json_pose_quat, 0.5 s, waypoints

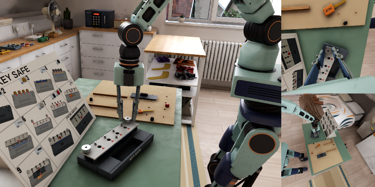R 421 336 79, 0 0 -100, -91 -42 -1, 31. Base. Camera 120 995 476, 33 -86 -40, -92 -38 5
{"arm": {"position": [0.421, 0.336, 0.079], "rotation": [0.003, -0.842, 0.540, 0.000], "gripper": 0.031}, "base": [0.000, 0.000, 0.000]}

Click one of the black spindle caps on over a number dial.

{"arm": {"position": [0.425, 0.332, 0.096], "rotation": [0.002, -0.840, 0.543, 0.000]}}
